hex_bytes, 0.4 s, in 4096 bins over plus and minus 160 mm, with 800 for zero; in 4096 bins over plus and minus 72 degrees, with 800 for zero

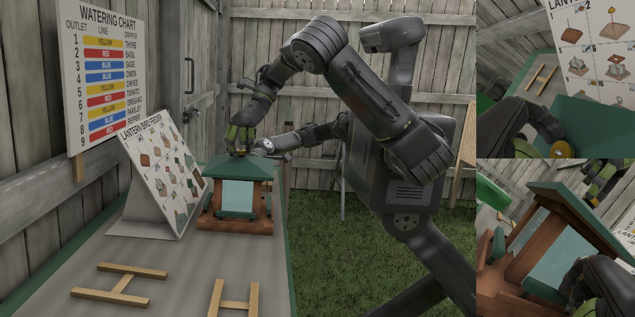R 30 403 1081, -24 81 -53, -34 -58 -74, 25, tips 16 20 107, 16 75 107, 6 43 74, -10 41 66, -21 39 60. L 18 240 975, 0 100 2, 67 -1 74, 38, tips 15 -20 124, 24 -73 125, 7 -73 125, -10 -40 66, -21 -40 59. Base. Camera 1271, 1 26 97, 100 -4 0

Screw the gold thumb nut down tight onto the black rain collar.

800800800800800800E688008008008017F380380080080080080080080080080080F8038098008008009A5800800800800800800800800800800800800800800800800800800
